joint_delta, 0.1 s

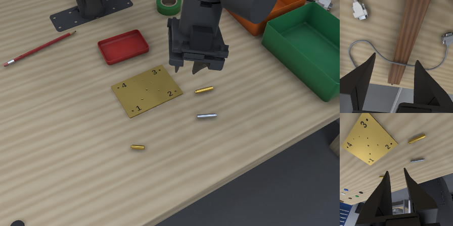R joints 13 18 90 66 107 42, 404 -243 89, 16 -26 -95, 51 85 -14, 28. L joints 1 29 73 83 91 3, 399 297 107, -6 2 -100, -3 100 2, 75. Camera 729 -460 515, -49 28 -83, 50 87 -1

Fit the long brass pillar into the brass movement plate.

R534498522484550598500
